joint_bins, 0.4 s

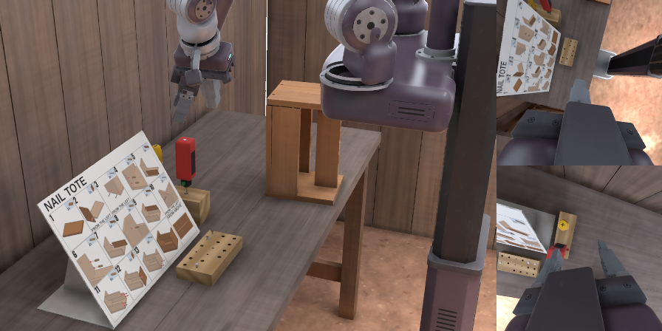R joints -5 67 2 85 -5 5 -17, 592 -143 1045, 35 2 -94, 43 -89 14, 71. L joints 31 10 22 123 35 42 -147, 319 245 1237, 4 -42 -91, -100 -7 -1, 0. Torso joints 975. Base. Camera -185 1350 1663, 33 -84 -42, -93 -36 0

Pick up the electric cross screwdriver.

120 141 121 110 147 169 151 192 128 128 128 128 128 128 128 0 128 128 128 128
